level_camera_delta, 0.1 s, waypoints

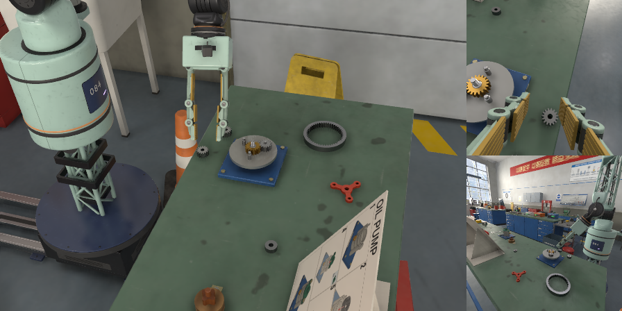R -114 873 1092, -6 83 -56, -99 0 11, 53. Camera 952, -3 66 75, 100 5 0

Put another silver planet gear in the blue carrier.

R490510503493509501500
